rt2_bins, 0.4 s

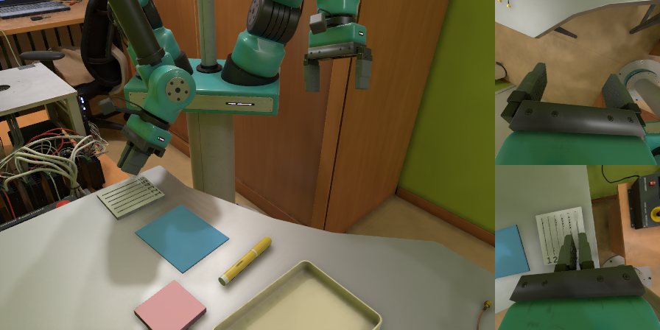R 578 -69 52, 47 -45 -76, -70 -72 0, 8. L 517 345 224, 44 6 -90, -53 -79 -31, 94. Camera 1220 231 504, -83 -6 -56, -8 100 1

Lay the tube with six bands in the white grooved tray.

0 108 146 137 128 128 128 230 128 128 128 128 128 128 0
